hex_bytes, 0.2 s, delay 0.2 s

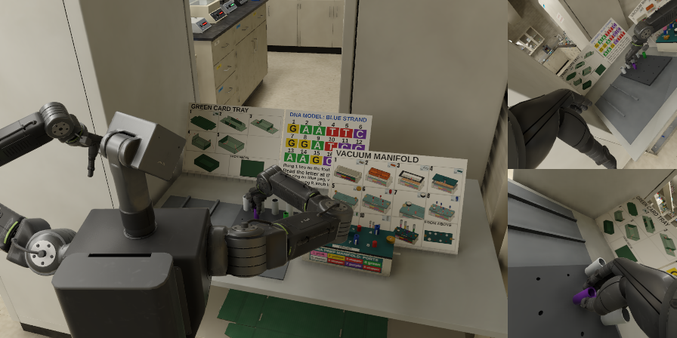R -30 909 1282, -1 100 0, -41 -1 91, 10, tips 12 26 105, 22 49 107, 6 50 105, -9 34 48, -17 33 46. L -447 607 1095, 0 100 0, -46 0 -89, 81, tips 13 10 103, 18 -89 104, 3 -90 105, -11 -90 102, -24 -88 86. Base. Camera 1780, -2 50 86, 100 4 0

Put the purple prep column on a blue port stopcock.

7D664F7087FE7FC83DFFF800800800800800800800800800800800800800800800800800800800800800000800800800800800800800800800800800800800800800800800800
